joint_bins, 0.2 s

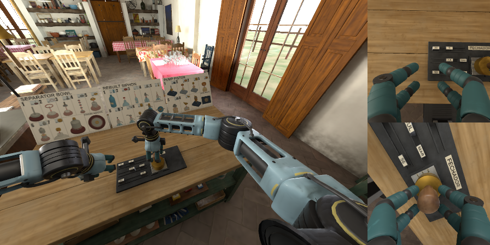R joints 78 17 -84 77 -102 89 -96, 519 -45 101, 0 0 -100, 91 -42 0, 31, tips 19 -23 131, 19 23 131, -19 23 131, -19 -23 131. L joints 115 48 -120 124 -110 65 -10, 489 162 171, 45 0 -89, 0 -100 0, 33, tips 19 24 131, 19 -24 131, -19 -24 131, -19 24 131. Torso joints 716. Base. Camera 134 -31 608, 72 -29 -63, -38 -93 0

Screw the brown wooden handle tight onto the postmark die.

130 128 125 129 130 126 65 69 128 128 128 128 128 128 128 128 128 128 128 128 128 128 128 128 128 128 128 74 128 128 128 128 128 128 128 128 128 128 128 128 128 128 128 128
